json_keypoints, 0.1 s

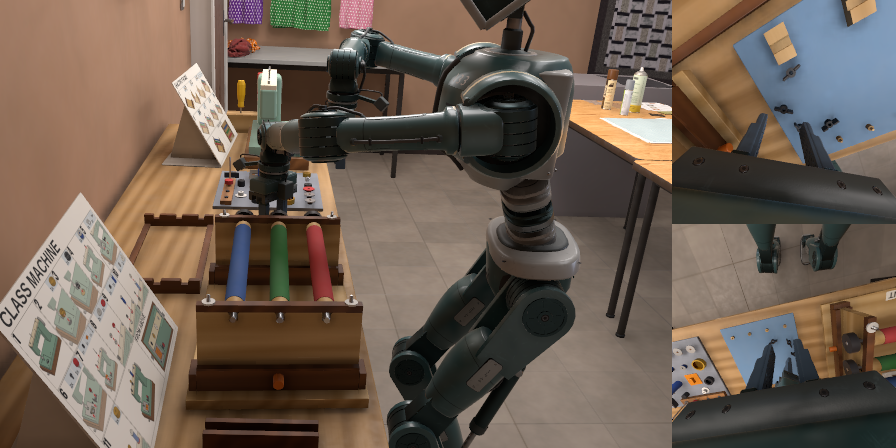R 351 -66 235, -1 -1 -100, -18 98 0, 27. L 492 -34 80, 0 0 -100, -49 -87 0, 46. Base. Camera 239 1362 651, 7 -93 -37, -99 -10 5
{"right": {"points": [352.5, -65.0, 355.3, 355.7, -88.6, 235.4, 347.2, -42.5, 235.2]}, "left": {"points": [491.4, -33.8, 199.7, 475.4, -62.7, 79.7, 507.8, -5.3, 79.7]}, "base": [0.0, 0.0, 0.000]}

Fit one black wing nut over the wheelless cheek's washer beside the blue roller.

{"left": {"points": [490.8, -32.5, 183.7, 475.1, -61.6, 63.7, 507.0, -3.9, 63.6]}, "base": [0.0, -0.2, 0.000]}
